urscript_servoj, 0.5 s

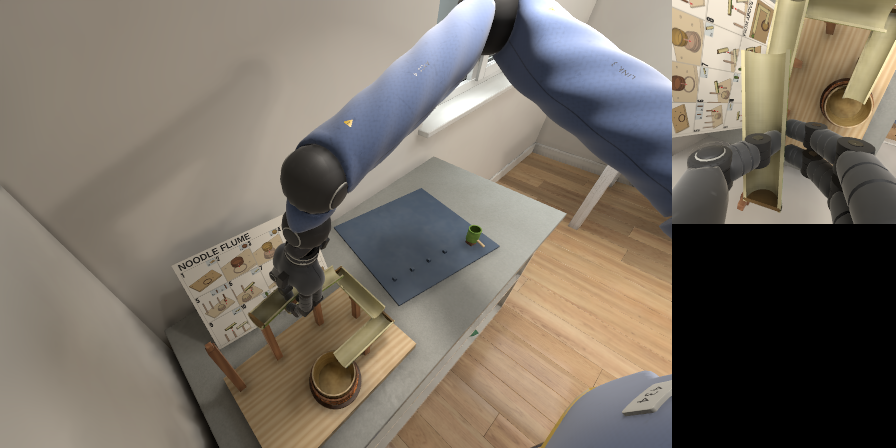R joints 113 10 -104 116 -68 0 3, 648 152 1104, 24 13 -96, -94 -20 -27, 0, tips 0 -12 176, 15 9 178, -15 9 178. Torso joints 756. Base. Camera 279 275 1678, 59 -41 -69, -62 -78 -7
servoj([1.9661, 0.1821, -1.8123, 2.0205, -1.1933, 0.0010, 0.0536])
rq_move(255)
set_thumb([0.000, -0.012, 0.176])
set_index([0.015, 0.009, 0.178])
set_middle([-0.015, 0.009, 0.178])
set_torso([0.756])
set_base([0.000, 0.000, 0.0000])

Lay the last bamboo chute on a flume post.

servoj([1.9257, 0.0322, -1.8303, 1.8635, -1.2120, -0.0503, 0.2289])
set_thumb([0.000, 0.002, 0.169])
set_index([0.015, -0.002, 0.173])
set_middle([-0.015, -0.002, 0.172])
set_base([0.000, 0.000, -0.0002])
